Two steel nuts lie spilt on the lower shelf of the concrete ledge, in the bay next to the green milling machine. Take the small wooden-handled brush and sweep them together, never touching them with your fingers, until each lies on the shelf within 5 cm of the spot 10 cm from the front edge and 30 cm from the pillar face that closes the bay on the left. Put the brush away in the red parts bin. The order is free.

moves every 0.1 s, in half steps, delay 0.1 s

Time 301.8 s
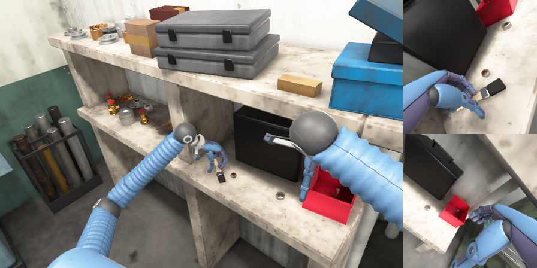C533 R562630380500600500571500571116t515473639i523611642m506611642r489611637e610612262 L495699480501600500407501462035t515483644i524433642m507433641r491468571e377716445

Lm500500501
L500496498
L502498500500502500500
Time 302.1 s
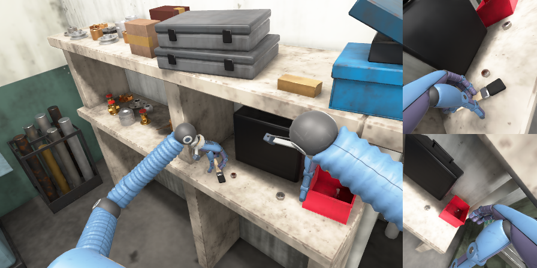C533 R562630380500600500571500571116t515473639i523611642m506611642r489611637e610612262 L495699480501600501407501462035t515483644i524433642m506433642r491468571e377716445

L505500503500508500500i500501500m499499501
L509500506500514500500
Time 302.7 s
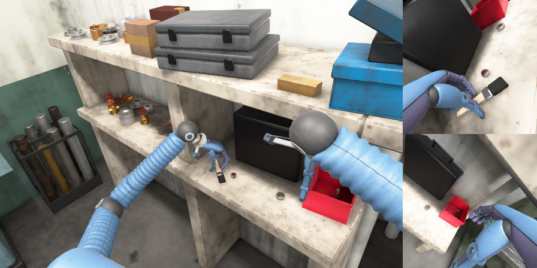C533 R562630380500600500571500571116t515473639i523611642m506611642r489611637e610612262 L498701483500600500403501474036t515484644i524434642m506433643r491468571e380717445

L495504497t499495500i500504500m501506499
L491502496i500504500m500506499
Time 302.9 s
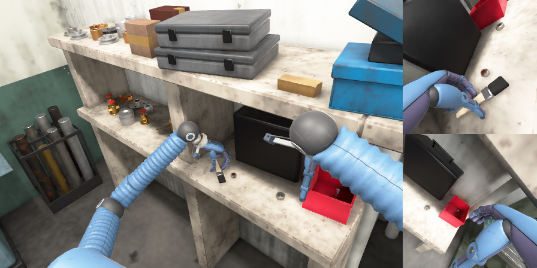C533 R562630380500600500571500571116t515473639i523611642m506611642r489611637e610612262 L497701483501600500403501475031t515482644i524436642m506436642r491468571e380717445

L491502496t499495500i500504500m500506500
L491504498t500495500i500504500m500505500
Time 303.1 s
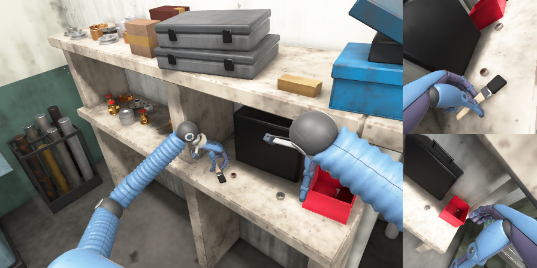C533 R562630380500600500571500571116t515473639i523611642m506611642r489611637e610612262 L496701483501600500403501475025t515479644i524438642m506440642r491468571e379717445

L491502496t500495500i500505500m500505500
L491502496t500495500i500505500m500505500
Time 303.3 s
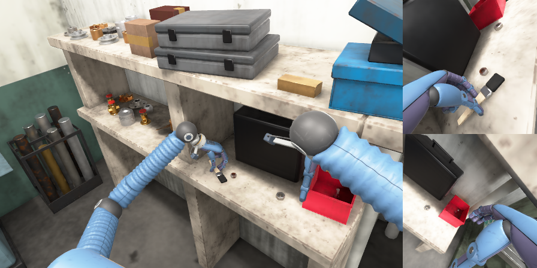C533 R562630380500600500571500571116t515473639i523611642m506611642r489611637e610612262 L496701483501600500403501475020t515477644i524440642m506443642r491468571e378717445

L493502495t499500500i500501500m500501500
L495504497t500493500i499504498m500504498r500500498
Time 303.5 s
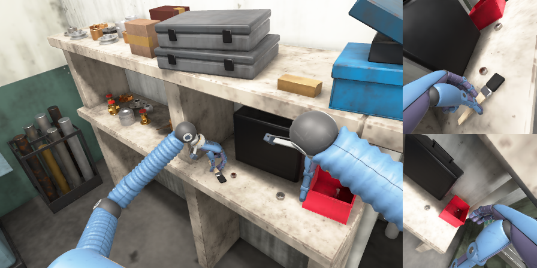C533 R562630380500600500571500571116t515473639i523611642m506611642r489611637e610612262 L495701482501600500403501475018t515475644i524441643m506443643r491468571e377717445

L495504497t500485500i498508497m499507496r500500496
Lt501479499i498511496m499510495
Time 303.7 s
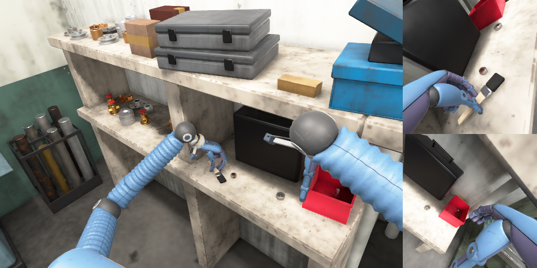C533 R562630380500600500571500571116t515473639i523611642m506611642r489611637e610612263 L495701482501600500403501475016t515473644i524441642m506443642r491468569e377717444

Lr500500496
Li498512496m500511495r500499496
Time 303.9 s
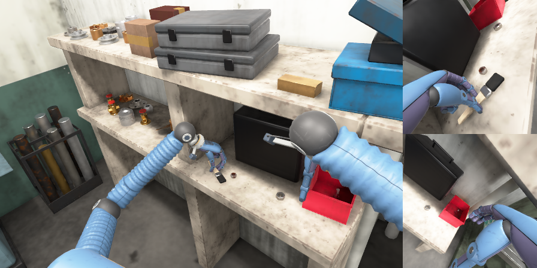C533 R562630380500600500571500571116t515473639i523611642m506611642r489611637e610612263 L495701482501600500403501475015t515472645i524441642m506443642r491468566e377717444

L500500498
L503488493504502499500r500499497
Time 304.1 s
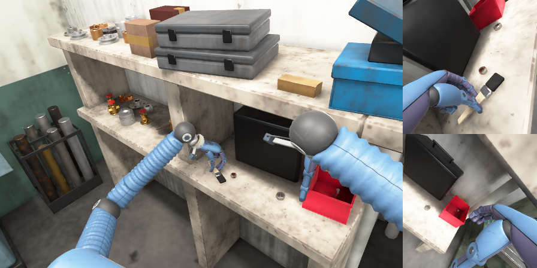C533 R562630380500600500571500571116t515473639i523611642m506611642r489611637e610612263 L495701482501600500403501475015t515472645i524441642m506444642r491468564e377717444

L510474488509504496500r500499497
L526454475517506493500
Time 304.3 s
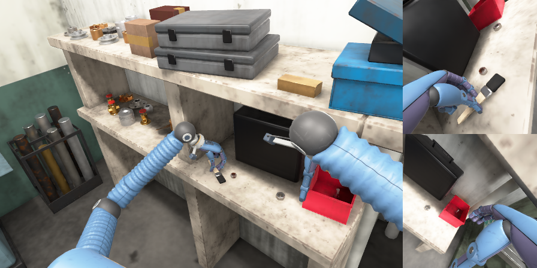C533 R562630380500600500571500571116t515473639i523611642m506611642r489611637e610612262 L495699482502600503403503476015t515473645i523442642m506444642r491467562e377716445

L543442461523510492500t501480499r500499497
L560442450529512490500
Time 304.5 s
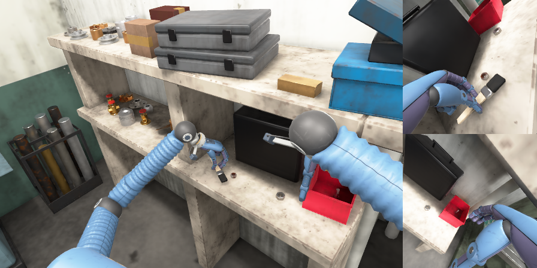C533 R562630380500600500571500571116t515473639i523611642m506611642r489611637e610612262 L498695480504600509403506478015t515473645i523442642m506444642r491467561e378716445

L571448444530512488500r500499498
L576454439530514488500t502479498i499510496r500498498
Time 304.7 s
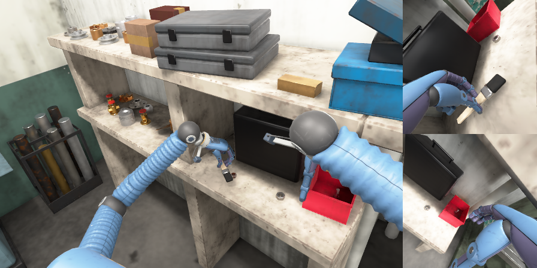C533 R563630380500600500571500571116t515473639i523611642m506611642r489611637e610612262 L506689475508598519402512484015t514473645i523442642m506444642r491466559e383715447

L578458438530514488500
L578462440532514488500
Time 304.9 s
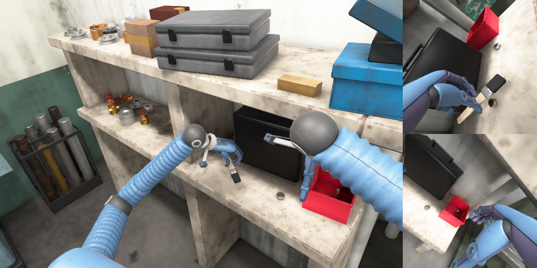C533 R563630380500600500571500571116t515473639i523611642m506611642r489611637e610612262 L516684468515594532402518492015t514473644i524442642m506444642r491464557e392715448

L579466442532514486500
L581466444530514486500
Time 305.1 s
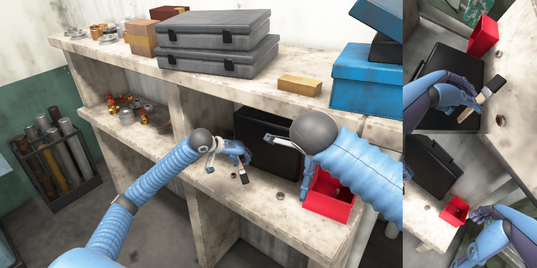C533 R562630380500600500571500571116t515473639i523611642m506611642r489611637e610612263 L525680463521588542403523499015t514473644i524442642m506444642r491464557e399716448

L583468443530512488500
L586470447532512488500
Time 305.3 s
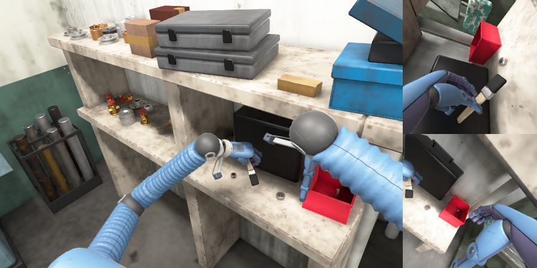C533 R562630380500600500571500571116t515473639i523611642m506611642r489611637e610612262 L532677459526584548404526505015t514473644i524442642m506444642r491464557e402716448

L586474449532514488500
L586478449530514488500
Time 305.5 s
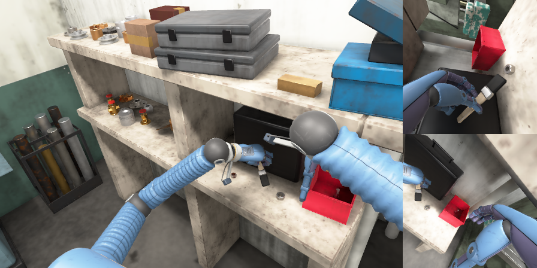C533 R563630380500600500571500571116t515473639i523611642m506611642r489611637e610612263 L544674453533575558406530515015t514473644i524442642m506444642r491464557e414717448

L586484451530514488500t503479499
L579498456530512488500
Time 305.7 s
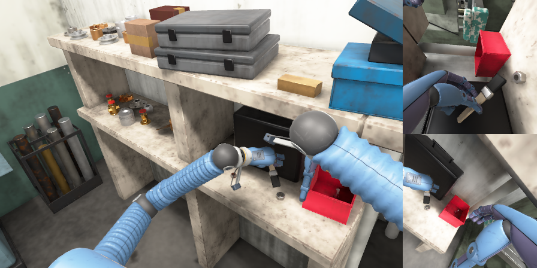C533 R562630380500600500571500571116t515473639i523611642m506611642r489611637e610612263 L554672448538566564408532523015t515473644i524442642m506444642r491464557e421718447

L567510465526512489500
L538520476519508490500
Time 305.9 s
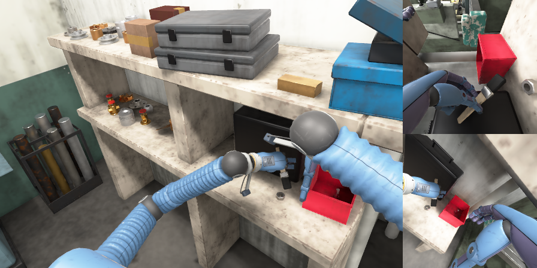C533 R563630380500600500571500571116t515473639i523611642m506611642r489611637e610612263 L560672446542560568409532528015t515473644i524442642m506444642r491464557e423719446

L514522487511506494500
L501514494506504497500
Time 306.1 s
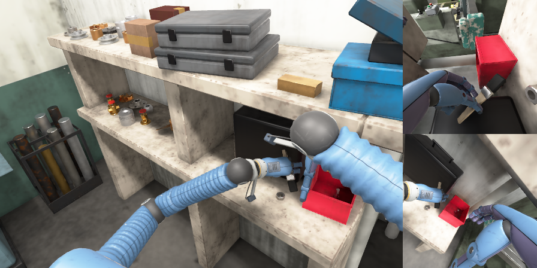C533 R563630380500600500571500571116t515473639i523611642m506611642r489611637e610612263 L563675444546555570411533532015t515473644i524442642m506444642r491464557e425722445

hold
hold
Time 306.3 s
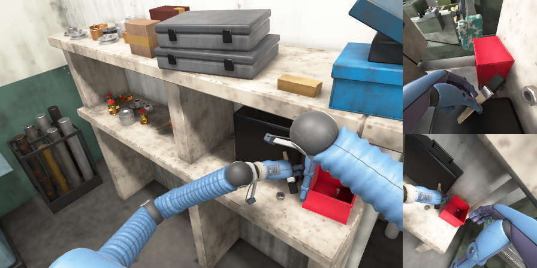C533 R563630380500600500571500571116t515473639i523611642m506611642r489611637e610612262 L564676443547553570412533534015t515473644i524442642m506444642r491464557e424724444

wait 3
L498498498
hold
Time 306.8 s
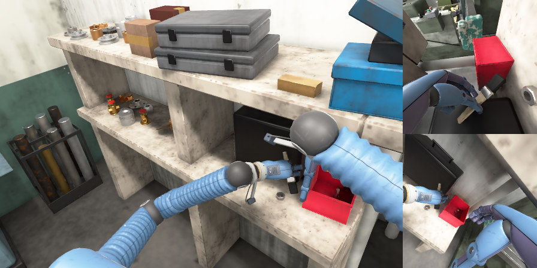C533 R563630380500600500571500571116t515473639i523611642m506611642r489611637e610612263 L564676443547553570412533534015t515473644i524442642m506444642r491464557e424724444

hold
hold
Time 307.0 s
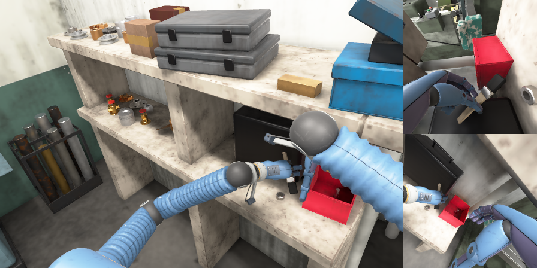C533 R563630380500600500571500571116t515473639i523611642m506611642r489611637e610612263 L563676444547553570412533534015t515473644i524442642m506444642r491464557e423724444

L496510499504500499500t504479499
L492526500504502501500
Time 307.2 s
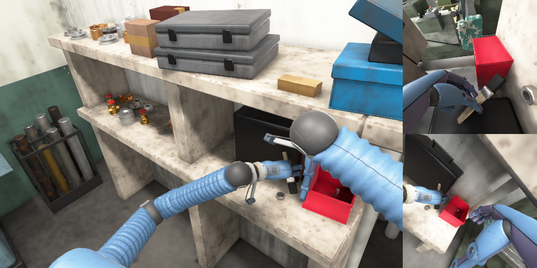C533 R563630380500600500571500571116t515473639i523611642m506611642r489611637e610612263 L563677444547552571412533534015t516473645i524442642m506444642r491464557e423724444

L492532500504504501500
L492526502504502499500
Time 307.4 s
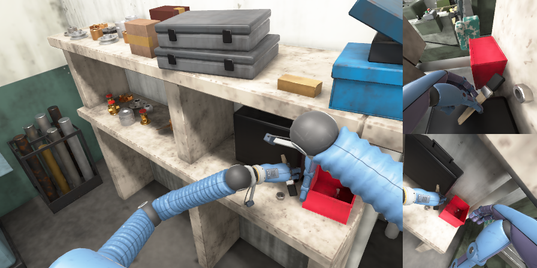C533 R563630380500600500571500571116t515473639i523611642m506611642r489611637e610612263 L562681444548552571412532536015t517473645i524442642m506444642r491464557e420726443

L486516503
L481504506502500500500
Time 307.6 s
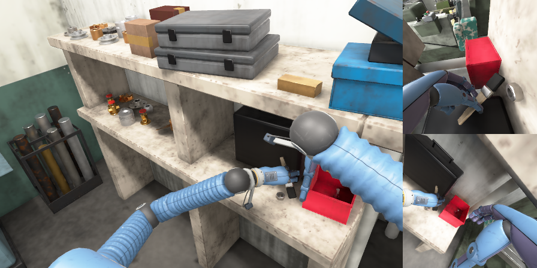C533 R563630380500600500571500571116t515473639i523611642m506611642r489611637e610612263 L561683444548551571412532536015t517473645i524442642m506444642r491464557e417728443

L475496507
L471496510500502500500
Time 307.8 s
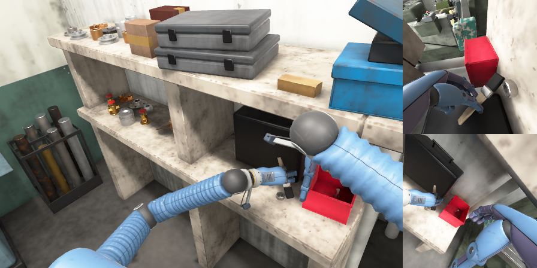C533 R563630380500600500571500571116t515473639i523611642m506611642r489611637e610612263 L560683445548550572412532536015t517473645i524442642m506444642r491464557e416728443

L464496513t501479498
L460498514498502500500
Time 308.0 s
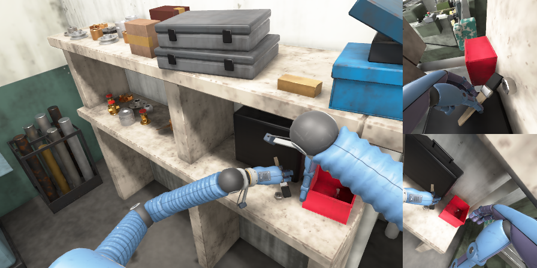C533 R563630380500600500571500571116t515473639i523611642m506611642r489611637e610612263 L556683446549551571413532537015t517473645i524441642m506445642r491464557e412727444

L467496510498508500500
L477496508500514500500
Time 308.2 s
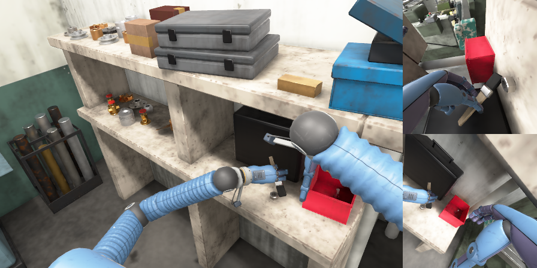C533 R562630380500600500571500571116t515473639i523611642m506611642r489611637e610612263 L552683448550551570413532538015t517473644i524441642m506445642r491464557e407726444

L476496511500514502500
L468496514498510502500t500479499
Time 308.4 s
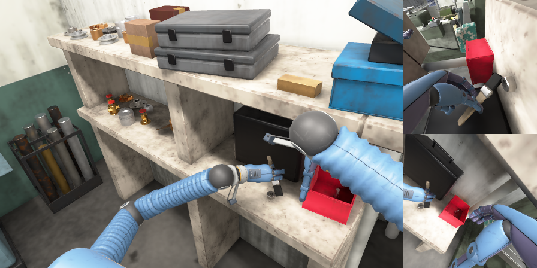C533 R562630380500600500571500571116t515473639i523611642m506611642r489611637e610612263 L550683449553551568415532542015t517473644i524441642m506445642r491464557e402725445

L459496520498506500500
L455498523498504500500
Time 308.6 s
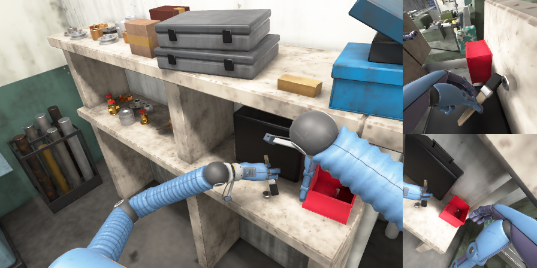C533 R562630380500600500571500571116t515473639i523611642m506611642r489611637e610612263 L545683452555552565417532545015t516473645i524441642m506445642r491464557e393721446

L457496520
L465496517
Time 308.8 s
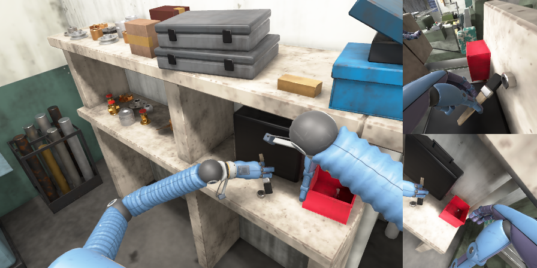C533 R562630380500600500571500571116t515473639i523611642m506611642r489611637e610612263 L541683454556552565417532546015t516473645i524442642m506445642r491464557e386719445

L474496511
L481496508
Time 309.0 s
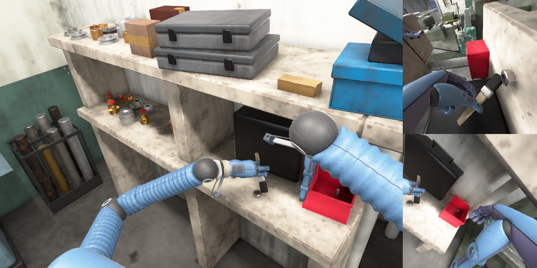C533 R562630380500600500571500571116t515473639i523611642m506611642r489611637e610612262 L538684455556552564417532546015t516473645i524441642m506445642r491464557e384718445

L489496504
hold
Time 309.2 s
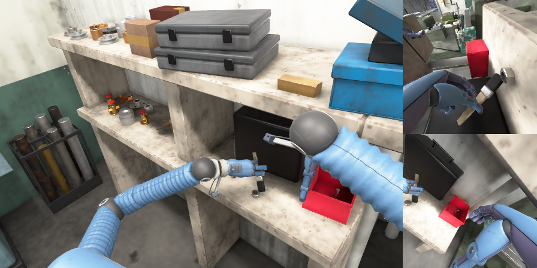C533 R562630380500600500571500571116t515473639i523611642m506611642r489611637e610612262 L536684456556552564417532546015t516473645i524441642m506445642r491464557e381718445

hold
hold
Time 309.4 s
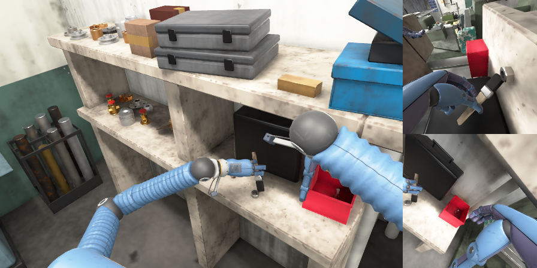C533 R562630380500600500571500571116t515473639i523611642m506611642r489611637e610612262 L536684457556552564417532546015t516473645i524442642m506445642r491464557e380717445

hold
L501494496
L503494493
hold
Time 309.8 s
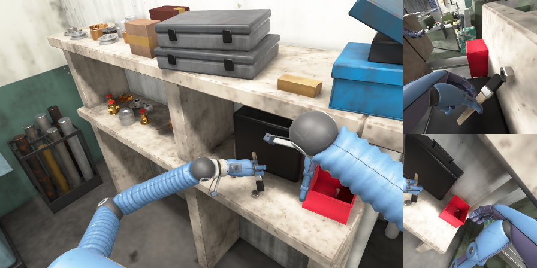C533 R562630380500600500571500571116t515473639i523611642m506611642r489611637e610612262 L536683457556552564417532546015t516473645i524442642m506445642r491464557e381717445

hold
hold
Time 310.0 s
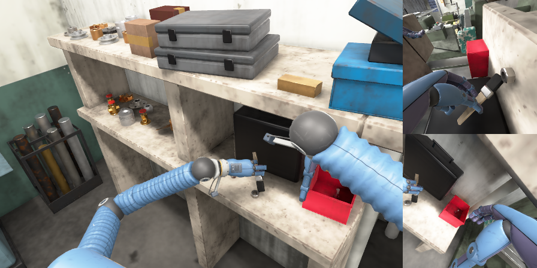C533 R562630380500600500571500571116t515473639i523611642m506611642r489611637e610612262 L536683456556552564417532546015t516473645i524442642m506445642r491464557e381717445

L509494494499506504500
L519490490499512506500
